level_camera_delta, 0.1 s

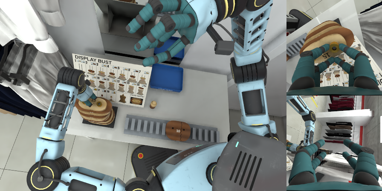R 21 239 181, -86 25 -45, -23 -97 -11, 44, tips 19 -30 131, 19 30 131, -19 30 131, -19 -30 131. L -195 737 240, 1 100 -1, -82 1 57, 18, tips 20 17 131, 19 -18 131, -19 -5 127, -19 7 127. Base. Camera 1006, 9 94 34, 100 -9 0

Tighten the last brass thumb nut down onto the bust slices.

R500500500500500500501i500500500m500501500r500499500 L502500500501512500484t498488496i501519492m500506497r500494497 B500500500
